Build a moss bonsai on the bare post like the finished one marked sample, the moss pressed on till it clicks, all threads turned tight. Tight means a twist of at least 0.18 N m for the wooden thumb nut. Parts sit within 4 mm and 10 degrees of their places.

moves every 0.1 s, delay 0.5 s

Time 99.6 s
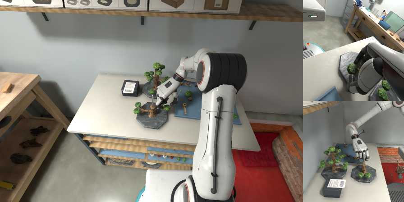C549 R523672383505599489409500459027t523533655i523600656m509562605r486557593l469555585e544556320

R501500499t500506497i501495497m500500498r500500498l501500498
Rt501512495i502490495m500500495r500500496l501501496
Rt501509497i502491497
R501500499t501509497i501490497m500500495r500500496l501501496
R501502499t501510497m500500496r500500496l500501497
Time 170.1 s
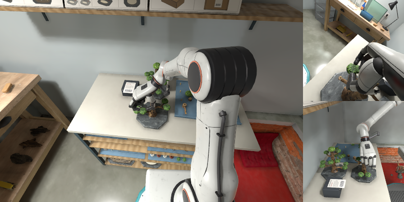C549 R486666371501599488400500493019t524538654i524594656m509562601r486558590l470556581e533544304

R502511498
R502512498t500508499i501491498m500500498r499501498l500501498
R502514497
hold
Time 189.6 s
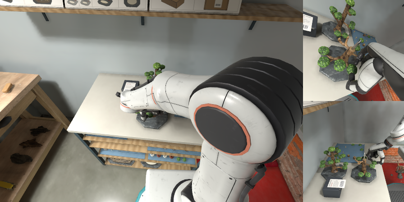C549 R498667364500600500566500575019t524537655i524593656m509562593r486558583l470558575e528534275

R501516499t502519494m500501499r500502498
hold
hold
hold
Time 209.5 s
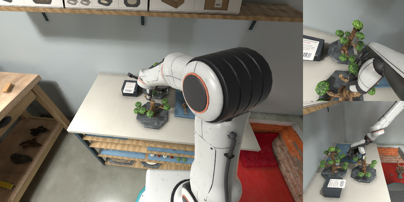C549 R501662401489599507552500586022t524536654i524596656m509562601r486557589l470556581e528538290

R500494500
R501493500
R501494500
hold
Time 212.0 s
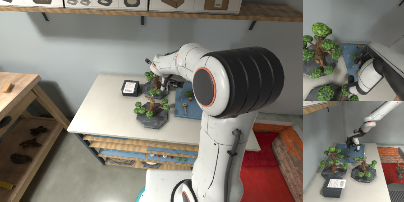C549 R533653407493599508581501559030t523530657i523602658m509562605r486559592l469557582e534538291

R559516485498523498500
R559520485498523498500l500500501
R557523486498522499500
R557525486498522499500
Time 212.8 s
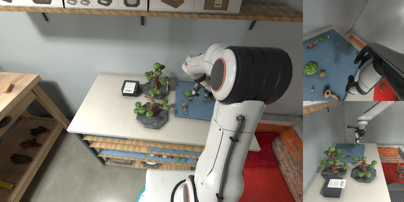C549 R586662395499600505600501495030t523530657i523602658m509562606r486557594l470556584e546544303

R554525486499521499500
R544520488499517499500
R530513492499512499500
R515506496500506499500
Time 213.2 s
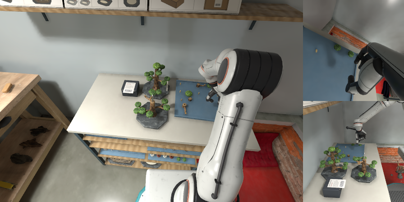C549 R611673390499600502592502462030t523530657i523602658m509562606r486557594l470556585e558554315

R505502498500502499500
hold
hold
hold
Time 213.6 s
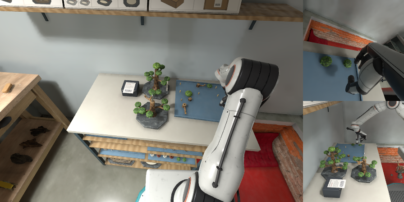C549 R632684385499600501578501437030t523530657i523602658m509562606r486557594l470556585e569565322

R499499499
R498499499
R498498500
R498498500
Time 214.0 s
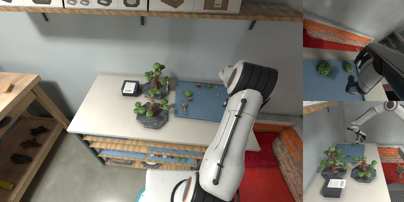C549 R635685384500600500575501434030t523530657i523602658m509562606r486557594l470556585e570566322

hold
hold
hold
R505505497
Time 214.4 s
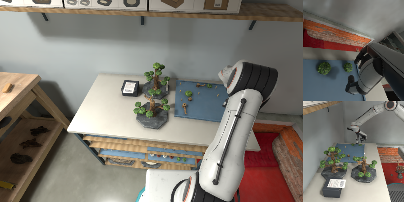C549 R634685384500600500575500434030t523530657i523602658m509562606r486557594l470556585e570566322

R510512495
R511518495
R509520496
R505518497
R501513499
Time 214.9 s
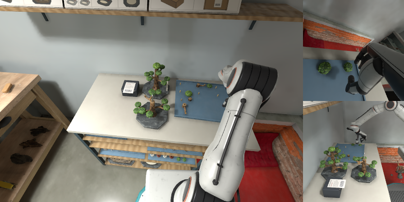C549 R634685385500600500575500434030t523530657i523602658m509562606r486557594l470556585e570566323

R499508499
R499505499
Rt500501500i500501501
R499504499
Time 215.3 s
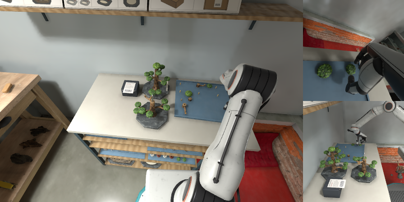C549 R639693383500600500575500434030t523530657i523602658m509562606r486557594l470556585e573571325

hold
R499504499
Rt501503498i500498499
Rt501505498i501495499
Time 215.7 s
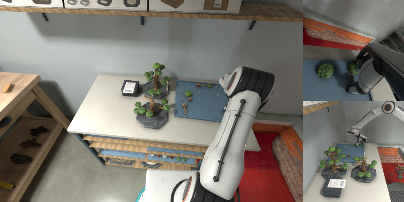C549 R639696383500600501575500434030t523530656i523602657m509562606r486557594l470556585e574572326

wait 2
Rt501505500i500496501
Rt500501500i500501501
Rt500502499i500499500m500500498r500500499l500500499
Rt500503499i500498500m500499495r500500496l501500496
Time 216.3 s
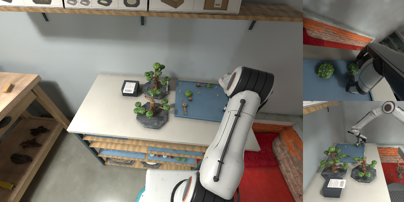C549 R639696383501600500575500434026t523534655i524599655m509562606r486557594l470556585e574572326

hold
Rm500500495r500500496l501501496
Ri500497500m500500495r500500496l501501496
Rr500500496
Rm500500496r500501496l500501497
R498499499t500503499i500496500m500500496r500501496l500501497
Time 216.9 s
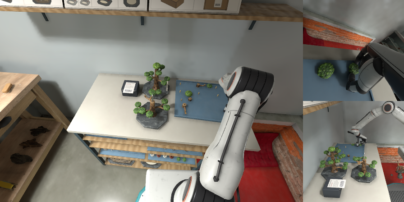C549 R639696383501600500575500434022t524537654i524598655m509561602r486557591l470556582e574572326

R497487498t501506498i501494499m500500496l500501497
R494472494500501500500i501493498m500501496r499501497l500501497
R488457486500504500500t501507498i501493498r499501497
R480450478500507500500m500502498r499502498l500501498
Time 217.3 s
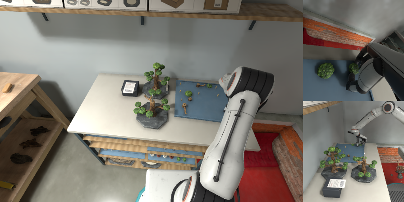C549 R639696383501600500575500434022t524537654i524598655m509561597r486557586l470557578e574572326

R475447474500508500500m500502498r500502498
R472445470499508501500
R472447469499509501500r500502498
R472447470499509501500
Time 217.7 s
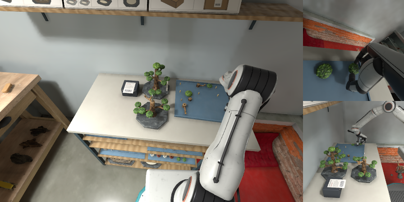C549 R637688381501600501574500433021t524537654i524597655m509562592r486558582l469558574e571565321

R470448471498509501500
R467448471498509501500
R460454475498509501500
R452461480498509501500
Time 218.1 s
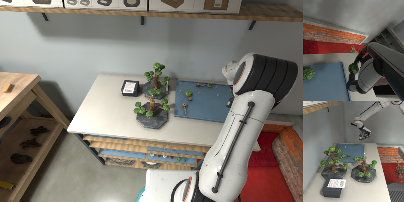C549 R627665369501600502566501425022t524537654i524597656m509564589r486560580l469559573e562549306

R443470487498509501500
R438481493498509502500
R434491499498509502500
R433497503499508502500
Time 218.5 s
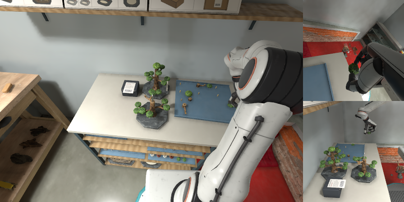C549 R613643357501600502556501417022t524537654i524597656m509564589r486561579l469559572e553539291

R432499505499508502500
R433500506499509502500
R434500506499509502500
R434500505500509502500
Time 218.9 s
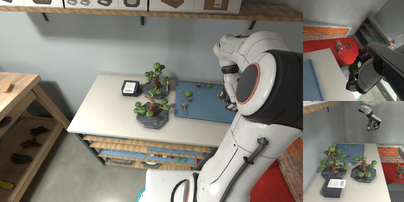C549 R589632352501600501544501410022t524537654i524597656m509564589r486561579l469559572e546535283

R434500505500508502500
R433501506500508502500
R433501507500509502500
R435502509500509503500
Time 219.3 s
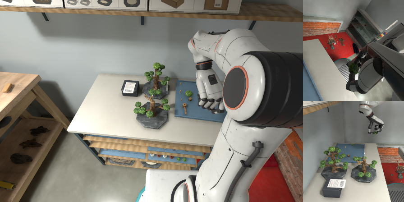C549 R559631354502600500533500405022t524537654i524597656m509564589r486561579l469559572e541536286

R438506516501508503500
R442511523501508502500
R450517531501508502500
R458522538501508503500
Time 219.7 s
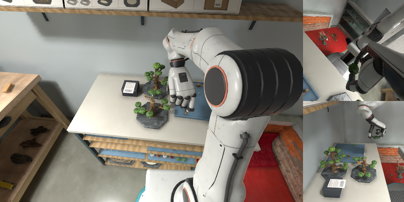C549 R526631356503600500518499402022t524537654i524597656m509564589r486561579l469559572e534538292

R468525542501508503500
R476526542502507502500
R480526542502506502500
R483524540502506502500
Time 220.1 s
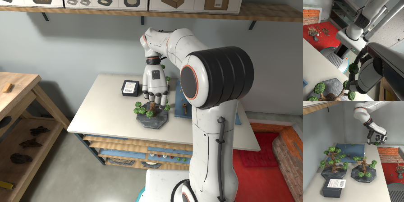C549 R503635364503600499508499400022t524537654i524597656m509564589r486561579l469559572e525546305

R488519532503505502500
R492513522503503502500
R496506511
hold
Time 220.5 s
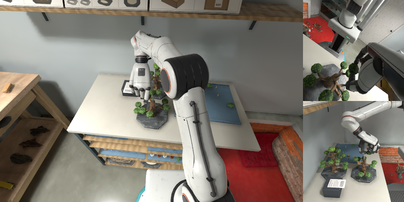C549 R489646381502600498496498400022t524537654i524597656m509564589r486561579l469559572e518564323

hold
hold
hold
hold
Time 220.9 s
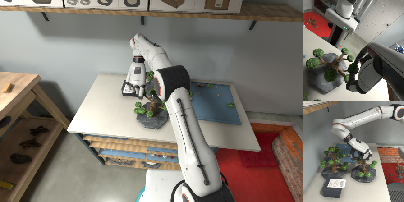C549 R484653393501600499490499401022t524537654i524597656m509564589r486561579l469559572e516576332

R502499500
R503499500
hold
hold
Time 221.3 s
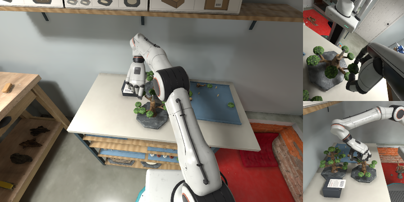C549 R484654394500600500490500401022t524537654i524597656m509564589r486561579l469559572e516576331

Rt500506499i501493498
hold
R502500500500501500500
R505502502
R509505504
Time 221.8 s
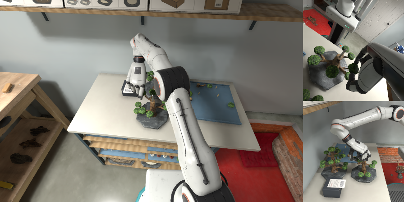C549 R484654394500600500490500401022t524537654i524597656m509564589r486561579l469559572e516576331

R511507506
R509506505
R505505502
R502503499
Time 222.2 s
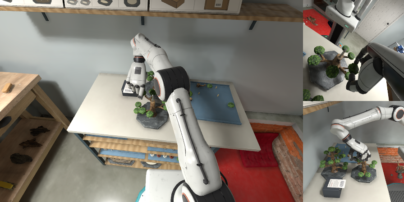C549 R485655395500600500489500401022t523537655i524597656m509564589r486561579l469559572e517576332

R501502498
R501502499
R501503499
R501504499
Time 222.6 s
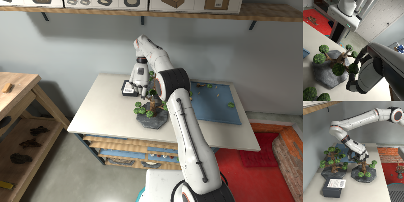C549 R488657397500600500489500401022t523537655i524596656m509564589r486561579l469559572e518579334

R501504499
R501503499
hold
hold
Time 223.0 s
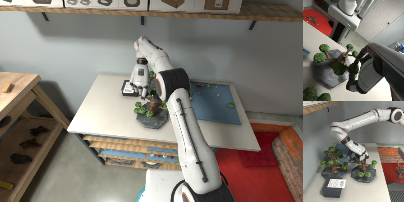C549 R488659397500600500489500401022t523537655i524596656m509564589r486561579l469559572e518579334

hold
Rt500503499i500496499
Rt500500499i500499500
Rt500499500i500501500
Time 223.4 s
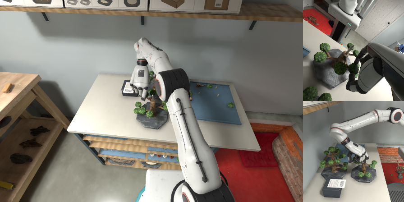C549 R488661397500600500489500401022t523537655i524597656m509564589r486561579l469559572e518580334

Rt500498500i500502500
Rt500498500i500502499
Ri500501500
Ri500501500
Rt500499500m500499505r500498503l501498503
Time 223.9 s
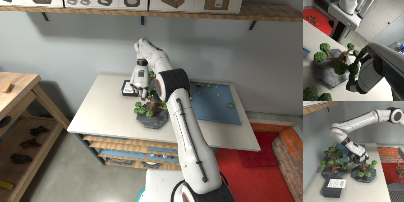C549 R488661397500600500489500401024t523536654i524598656m509564589r486561579l469559572e518579334

R501498498t500499500m500499508r500499505l501496504
R501495498m500499508r500496507l501498507
R501494499m500500508r500498508l500499505
Rm500499507r500500506l500500503
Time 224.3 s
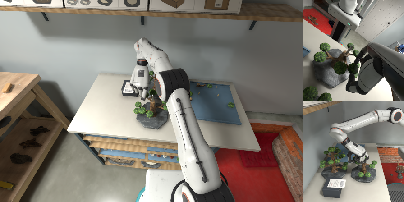C549 R488660397500600500489500401027t523534654i524600656m509564589r486561579l469559572e518580334

Rm500499506r500501505l500500502
R501499499m500499504r500500503l501500502
Rr500500503l501500502
Rt501506500i500495500r500499502l501499504
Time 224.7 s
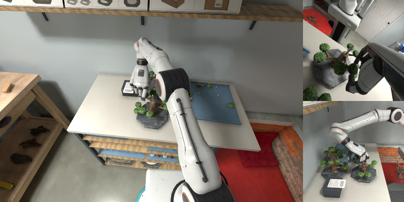C549 R488659397500600500489500401027t523533654i524600656m509563599r486557587l469556579e518579334

Ri501490501
Ri501490501l500500502
Rt500503500i500501500
Rt500505498i501495497m500500498r500500499l500501499
Rt500512495i502489494m500500495r500500496l501500496
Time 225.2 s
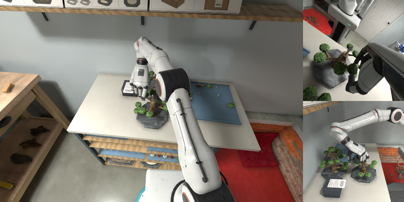C549 R488659397500600500489500401026t523533654i524600656m509562605r486558593l470556582e518579334

Rt501516493i503482492l501501496
Ri503483493m500500495r500500496l501501496
Rt502518494i503482493m500500496r500500496l501501496
R501500499m500500496r500500496
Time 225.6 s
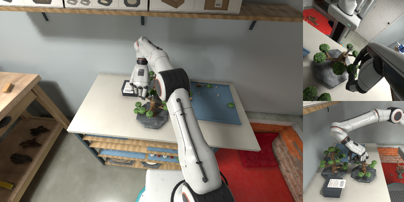C549 R488659397500600500489500401019t524538655i524595657m509562605r486557594l470555585e518579334

R501501499m500500496r500501496l500501497
R501503499t501518493m500500496r499501496l500501497
R501505499m500500496r499501496l500501497
R501507499m500500496r499501496l500501497
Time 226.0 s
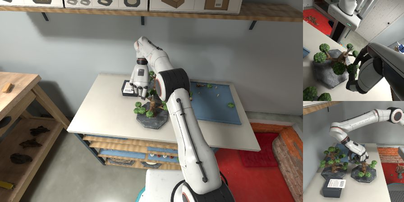C549 R488659397500600500489500401019t524538655i524594656m509562599r486557589l470557580e518579334

R502508499
R502510499t502518492m500501497r500502498l500501498
R502511499
R502513499
